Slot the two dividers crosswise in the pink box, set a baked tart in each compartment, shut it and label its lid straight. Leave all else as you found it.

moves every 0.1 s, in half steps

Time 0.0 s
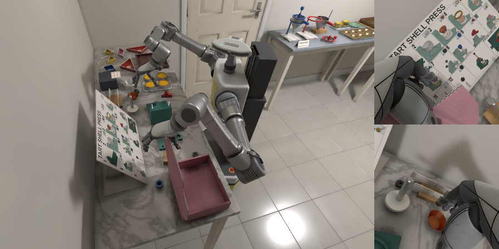C547 R444683504500600500400500502104t509490633i525612635m507613635r489613631e472638591 L480663377500600500600500498104t509510633i525388635m507387635r489387631e566673358

R501498502 L503498503
R501494502 L503494503
R503484503e499488498 L501484502e500484500
R503470503e499472498 L501468502e500470500
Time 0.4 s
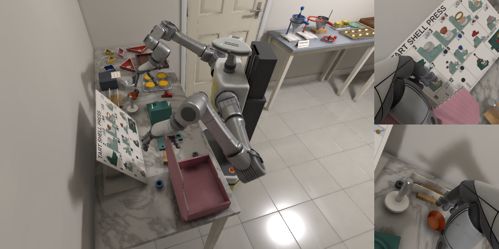C547 R444681504500600500400500502104t509490633i525612635m507613635r489613631e472637591 L480661377500600500600500498104t509510633i525388635m507387635r489387631e566672358

R503456503e499460498 L503456503e500458500
R503448503e500454497 L504446502e497452500
R501444502e500452497 L504444502e497450500
R501448502e500454497 L501448502e498450501
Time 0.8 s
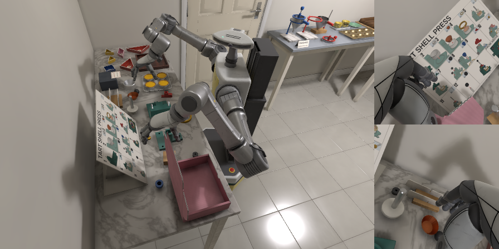C547 R444670504500600500400500502104t509490633i525612635m507613635r489613631e472627591 L481650377500600500600500498104t509510633i525388635m507387635r489387631e566662359

R503458500e497460497 L501456502e500456500
R501456502e497460497 L501456502e500456500
R501454502e499456498 L503454503e500456500
R503452503e499456498 L503452503e500454500
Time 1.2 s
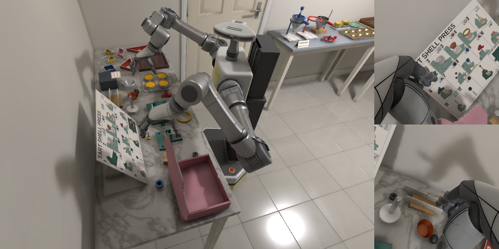C547 R444661504500600500400500502104t509490633i525612635m507613635r489613631e472618590 L480641377500600500600500498104t509510633i525388635m507387635r489387631e566653359

R503452503e499456498 L503452503e500454500
R503456503e499458498 L503454503e500456500
R501458502e499460498 L503456503e500458500
R503464500e497464497 L503464500e503462500
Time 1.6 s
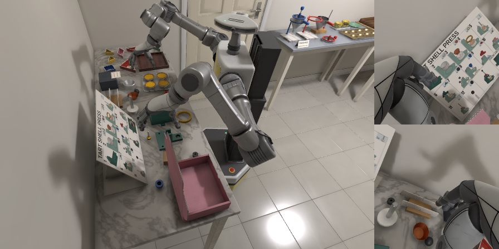C547 R444652504500600500400500502104t509490633i525612635m507613635r489613631e472608591 L480632377500600500600500498104t509510633i525388635m507387635r489387631e566643359

R503476500e496472498 L503476500e504472499
R503490503
L503496503
hold
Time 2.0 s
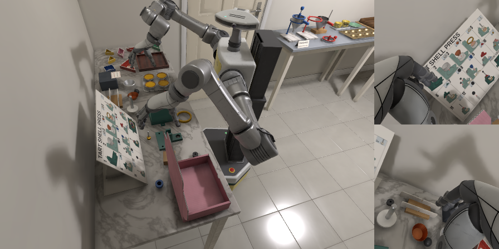C547 R444650504500600500400500502104t509490633i525612635m507613635r489613631e472605591 L480630377500600500600500498104t509510633i525388635m507387635r489387631e567640358

hold
hold
hold
Lr500504501
Lr499525499
